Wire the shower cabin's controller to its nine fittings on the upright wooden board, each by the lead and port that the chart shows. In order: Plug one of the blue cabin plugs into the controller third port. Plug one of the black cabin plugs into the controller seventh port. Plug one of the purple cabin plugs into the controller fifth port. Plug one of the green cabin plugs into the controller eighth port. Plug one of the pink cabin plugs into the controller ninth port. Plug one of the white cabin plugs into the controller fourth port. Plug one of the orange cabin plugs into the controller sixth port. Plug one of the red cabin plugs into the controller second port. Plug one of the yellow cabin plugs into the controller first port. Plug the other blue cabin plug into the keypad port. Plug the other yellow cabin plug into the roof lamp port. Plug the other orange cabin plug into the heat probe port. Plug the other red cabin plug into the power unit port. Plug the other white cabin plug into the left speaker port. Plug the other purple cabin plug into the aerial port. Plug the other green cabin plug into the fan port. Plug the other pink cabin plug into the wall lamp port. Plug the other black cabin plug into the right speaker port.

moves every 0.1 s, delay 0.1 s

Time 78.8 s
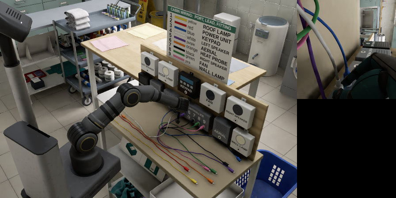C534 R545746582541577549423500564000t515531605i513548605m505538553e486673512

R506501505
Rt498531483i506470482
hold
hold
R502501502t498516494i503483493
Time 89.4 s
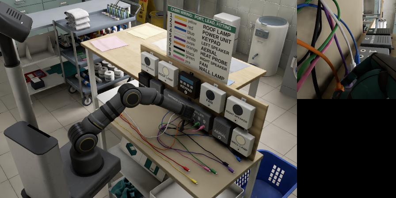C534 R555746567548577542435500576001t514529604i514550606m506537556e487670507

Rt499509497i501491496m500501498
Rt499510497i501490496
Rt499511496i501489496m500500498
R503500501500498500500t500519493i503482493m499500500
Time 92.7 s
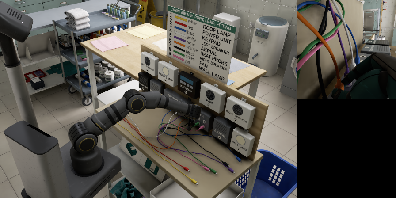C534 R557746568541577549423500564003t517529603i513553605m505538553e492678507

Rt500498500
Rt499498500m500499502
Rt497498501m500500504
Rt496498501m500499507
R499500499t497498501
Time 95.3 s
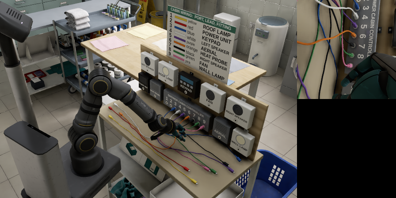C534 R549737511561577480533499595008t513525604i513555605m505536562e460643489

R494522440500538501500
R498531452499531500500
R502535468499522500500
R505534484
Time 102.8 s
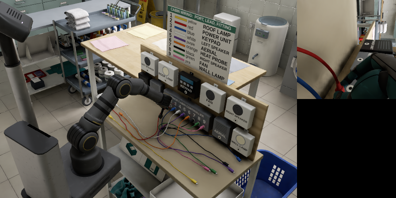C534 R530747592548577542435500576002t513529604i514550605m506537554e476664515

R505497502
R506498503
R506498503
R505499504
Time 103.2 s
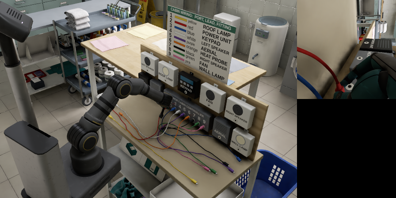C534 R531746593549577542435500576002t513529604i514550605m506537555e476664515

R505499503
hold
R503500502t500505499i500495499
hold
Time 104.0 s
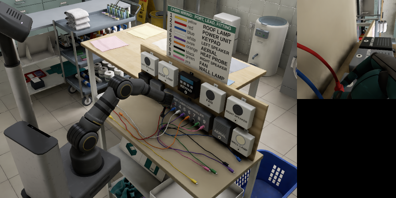C534 R532746594548577542435500576001t514529604i513550605m506537555e477665516

R503499503501495500500t503525488i505476487
R504499503500493500500t503529486i505473485
R505500503500492500500m500500499
hold
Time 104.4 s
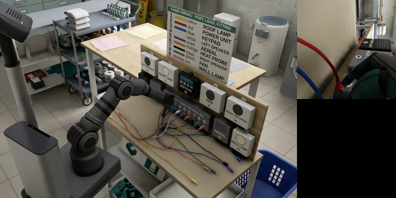C534 R532746595546577544431500572000t515530604i514548605m506537554e478667516

R505501502500496500500i505473485
R504500502t500528486
hold
hold
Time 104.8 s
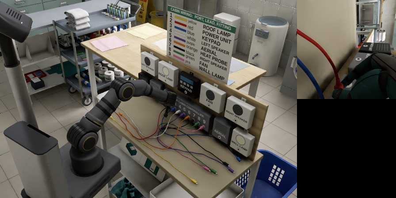C534 R533746595544577546428500569000t516531604i514548605m506537553e479668517

hold
R504500502500499499500
R506500503500498499500
R508500504500496499500
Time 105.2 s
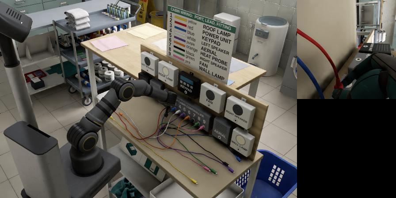C534 R533746595544577547427500568000t516531604i514549605m506537553e479669517

R509500505501495500500
R510500505501495500500t498527486
R510501505
R508501504500498500500
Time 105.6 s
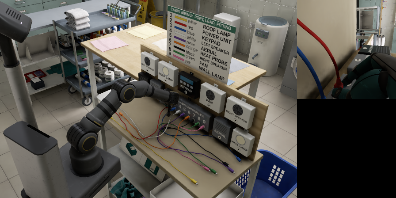C534 R534745596541577549424500564000t518531604i514549605m506537553e480671517

hold
R506500504500500499500t495526486i505472484
hold
hold
R502500501t497520491i504478489
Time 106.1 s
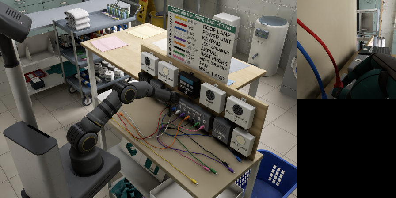C534 R534746596540577549423500563000t518532603i514549605m506537553e481672518

R499500499t498507498i501492498
R499500499t500499500i500501500
R499500499t500499500
Rt500499500i500501500
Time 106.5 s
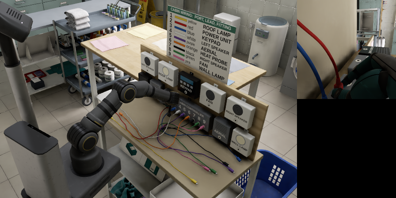C534 R534746596541577549423500564001t518530604i514551605m506537553e481671517

Rt500498500i500502500
R500500500
hold
R498496497t499498500m500500502
R493489491t497498500m500500505
R491483478500504500500t496497500m500499506
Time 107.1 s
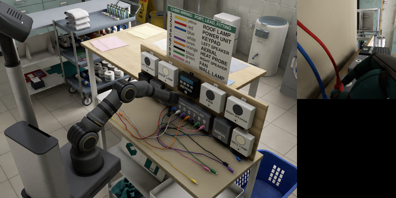C534 R534746595541577549423500564005t518528604i514553605m506537553e480671517

R492480463500511500500i499501500
R497482446500520500500m499501503
R504485433500528500500t498499501m499500502
R508489425500533501500
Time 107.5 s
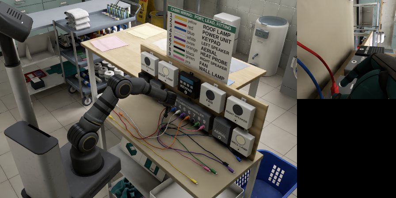C534 R532739583548576544432500573008t514525604i513554605m505537560e474657508

R510491422500536501500m500500502
R511492421499537501500
R512493420499537500500m500500502
R512494420499536500500m500500501
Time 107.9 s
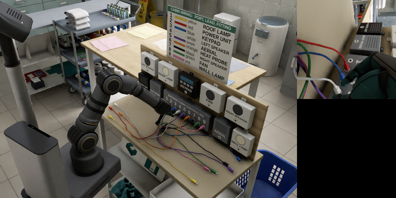C534 R536736561559576526461499592009t513524605i513554605m505537561e467649499

R513496420500535500500
R513499421500535501500
R514502421500534501500
R514505420499533501500
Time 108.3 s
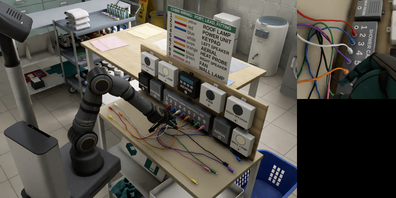C534 R542735531564577498504499600009t512524605i513554605m505537562e459643490

R514508420499531500500
R514509421499531500500
R514511421499530500500
R515511421499531500500
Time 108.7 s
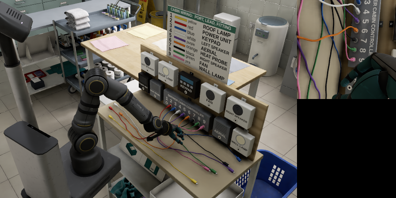C534 R547737508560577478534500594009t512524605i513554605m505537562e458642487

R515512421499530500500
R515517429500527500500
R515527444500522499500
R513533464500515499500
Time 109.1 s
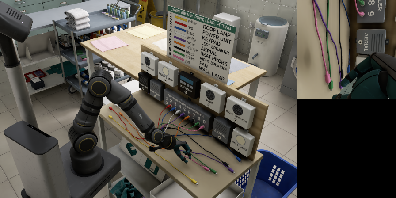C534 R552741483550577460563500578009t512524605i513554605m505537562e463644488

R511532483499509499500
R507524495
R504514501
hold
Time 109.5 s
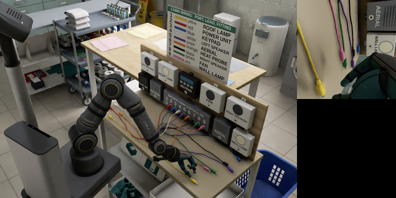C534 R556752473544577453573500568009t512524605i513554605m505537562e475651493

hold
hold
hold
R501506500
R501512499
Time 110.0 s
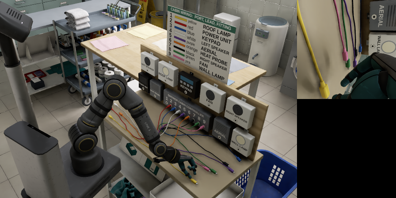C534 R556753474544576453573500568009t512524605i513554605m505537562e475652494

R502518499
R502519499500500501500
R502516499
R501511499
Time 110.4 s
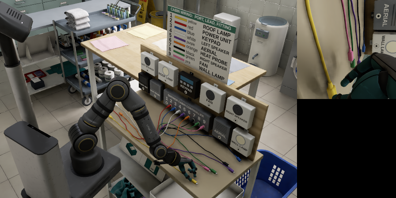C534 R556758473544577453573500568009t512524605i513554605m505537562e480655495

hold
R500502500
hold
Rt500504500i500497500
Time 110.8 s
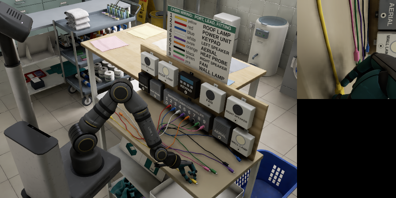C534 R556760473543577453573500568008t512524605i513554605m505537562e481656495

Rt500507500i500495500
hold
Rt501507500i501495500
Rt501503499i501497499
Rt501507498i501493498m500500499
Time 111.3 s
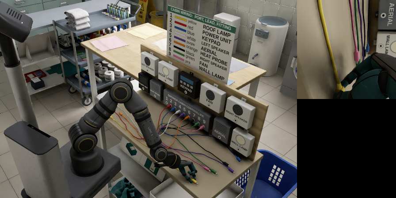C534 R556760473544577453573500568002t512529606i513551606m505537562e481656495

Rt501510496i502489496m500500497
hold
Rm500500497
Rt500506498i500494498m500500497
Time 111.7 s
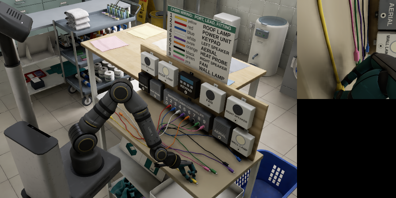C534 R556760473544577453573500568001t513530605i514550605m505537559e481656495

hold
Ri501494498m500500497
hold
hold
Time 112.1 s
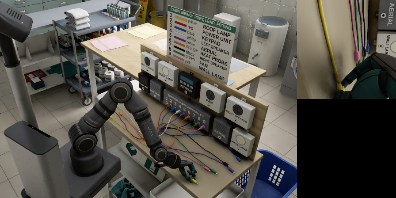C534 R556760473543577453573500568001t512530605i513550605m505537556e481656495

R499489501500497500500
R497478505500493500500
R494467518500485500500
R490462534500479500500
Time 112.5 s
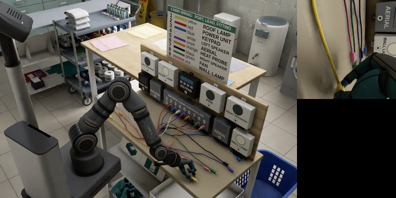C534 R556755474546577456569500573001t512530605i514550605m505537556e477652493

R487460553500472500500
R484460566500468500500t502508498i501492498
R483462573500466500500t502509498i501491498m500500499
R482465577500465500500t502510497i501490497m500501498
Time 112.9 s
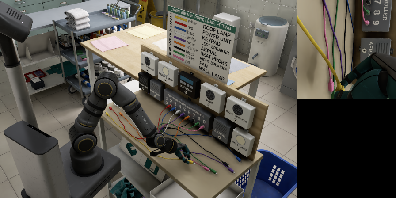C534 R551744490557577470546500589001t512530605i514550606m505537556e468646488

R481470579500466500500t501511496i501489496
R480477581500467500500t502512496i502488496m500501498
R478486582500469501500t502513496
R476494583500472501500i502488496
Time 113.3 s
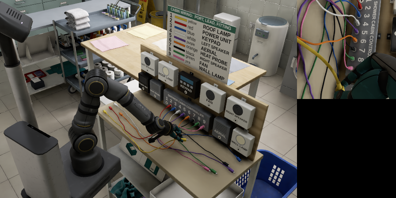C534 R544734519565576495507501600001t513530605i514550606m505538553e458642487

R475502583501474501500
R474508583501476500500t501509497i501491497
R474512582501477500500t501508497i501492497
R474514581500478500500t501507498i501493498
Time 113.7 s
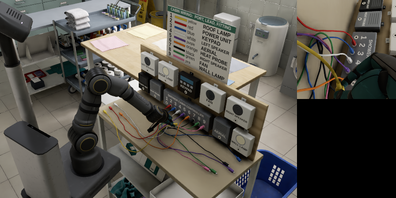C534 R534735546563577513479500598001t513530605i513550606m505538553e460644493

R474515581500479500500t501508497i501492497m500499501
R474515581500479500500t501510497i501491497
R474515582501478500500i502490497m500499500
R477515581501478500500t502512496i502489496m500500499e516525538
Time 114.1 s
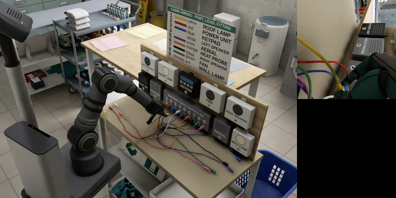C534 R525740572558577527457501590001t512530605i513550605m505537554e465649502

R486515574501479500500t502513496i502488496
R498514564500482500500
R509513547500486500500
R514510531500489500500
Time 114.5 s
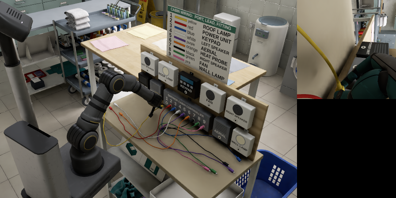C534 R521745595551577539439501579001t513531605i513550606m505537553e471659514

R512506516
hold
Rt502510496i502489496
Rt501507498i501493498
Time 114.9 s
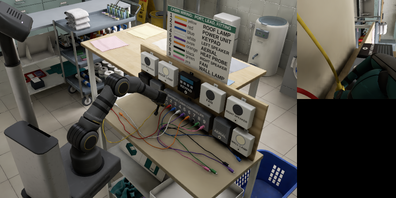C534 R523747599548577542434500575001t513531605i513550606m505537553e473663517

Rt501506498m500500501
Ri501494498m500500502
R502499500
R504498502m500500502
R506498503
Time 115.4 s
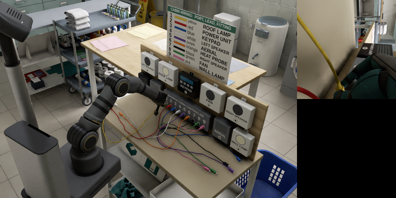C534 R524747599548577542434500575001t513530605i514550606m505537555e473664518

R506498504
R506499504
R505500503
R505500503
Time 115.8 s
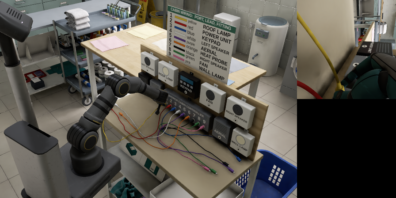C534 R525746600548577542434500575001t513530605i514550605m505537555e474665518

Rt500507498i501492498
Rt500509497i501491497m500500499
Rt499510497i501490497
Rt499511497i501489496m500500498
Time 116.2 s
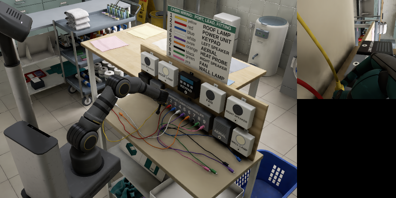C534 R526746601548577542434500575001t514530605i514550605m505537555e474666519

Rt499512496i501488496
R503499501t500516495i503484494
R504499502501497500500t502525489i505476488
R505499502501494500500t502531484i506470483
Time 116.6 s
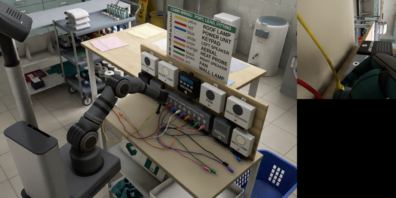C534 R526746601548577542434500575000t514531605i515549605m505537554e474666519

R506499502500492500500
R506500502500493500500i506470483
hold
Rm500501499
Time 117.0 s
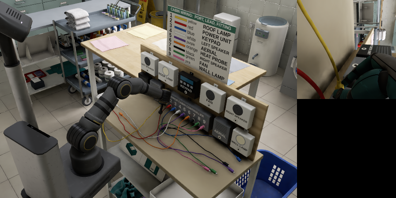C534 R526746601544577546428500569000t515532604i513549605m505537553e476668519

hold
hold
R505500502500499500500
R507500503500497500500
R509500504500495500500
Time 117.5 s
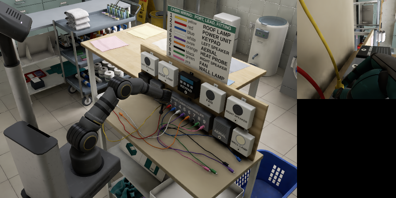C534 R527746601544577547427500569000t516532604i513549605m505538553e476669519

R510500505500494499500
R511500505t498529484
R511501504500497499500
R510501504t495528485i506469482
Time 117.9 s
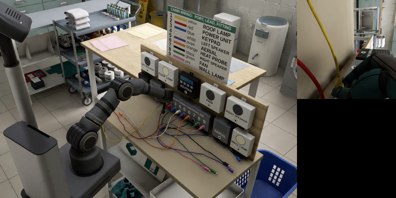C534 R528745602541577549423500564000t518533604i513550605m505538553e478671520

hold
hold
hold
R502500501t497523489i504474486
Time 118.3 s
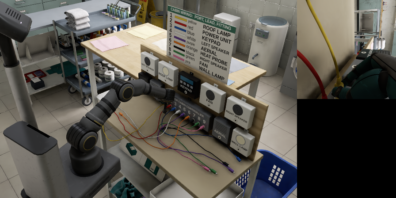C534 R528746602540577550422500563000t518533604i514550605m505538553e478672521

R499500499t497509497i501489496
R498500499t500499500i500501500
Rt500499500
Rt500499500i500502500
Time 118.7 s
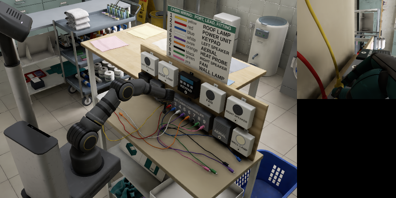C534 R528746602541577549423500563001t518531604i513551606m505538553e478671520

Rt500499500i500502500
Rt500497500i500504500
Rt500497499i500503500
Ri500501500
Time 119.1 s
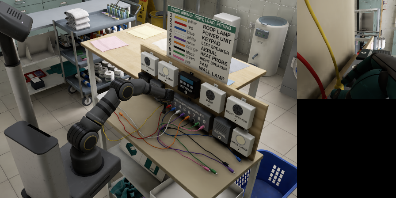C534 R528746602541577549423500563005t518528605i514554606m505538553e478671520

R498496496t499497500m500499503
R493488490t497497501m500498506
R494482477500503500500t496494501i499504500m500498506
R499480461500507499500m500499506
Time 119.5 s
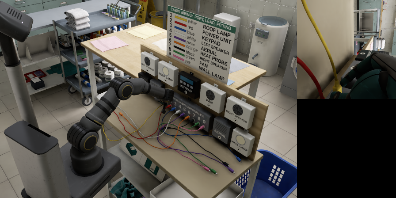C534 R526743600541577549423500564009t516524605i513555606m506536557e476667518

R511482445500513498500t497495500i499504500m500500504
R521486433500517497500t498491500i499508500m500501503
R528489426499520496500t499496500i500503500m500500502
R531491423499521495500t499492500i500507500m500500501
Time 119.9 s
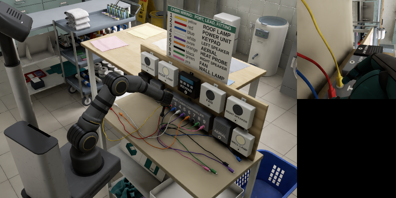C534 R532738580551575542434502576020t513517605i512563606m506537562e472656508

R533492422499522495500t500499500i500501500
R535493423499522496500t500494500i500506500
R538495424499522496500t500498500i500502500
R541497426499522496500t500493500i500507500
